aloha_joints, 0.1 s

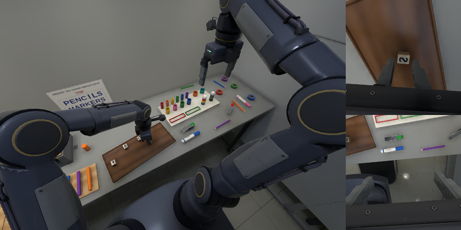R joints 27 -3 23 73 -19 107 -11, 336 -365 377, 0 0 -100, 0 -100 0, 110. L joints -37 48 5 92 -23 55 -47, 405 -80 51, 0 0 -100, -97 24 0, 31. Torso joints 437. Base. Camera 41 -37 647, 58 -30 -76, -46 -89 0
[-0.639, 0.843, 0.096, 1.608, -0.406, 0.968, -0.821, 0.28, 0.475, -0.061, 0.395, 1.280, -0.340, 1.871, -0.187, 1.00, 0.437, 0.000, 0.000, 0.000]

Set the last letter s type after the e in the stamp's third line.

[-0.639, 0.848, 0.094, 1.612, -0.408, 0.959, -0.818, 0.28, 0.475, -0.061, 0.395, 1.280, -0.340, 1.872, -0.187, 1.00, 0.437, 0.000, 0.000, 0.000]
